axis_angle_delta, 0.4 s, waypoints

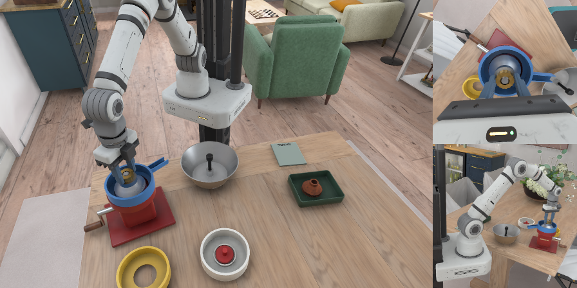R 642 143 203, 0 1 -100, -100 -6 0, 40. Base. Camera 972 600 756, -67 -35 -66, -47 88 0

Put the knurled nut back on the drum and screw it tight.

position: 0.0 0.0 -0.1; rotation: 0.00 0.00 -1.00 53.4; gripper: 0.1
base: 0.0 0.0 0.0
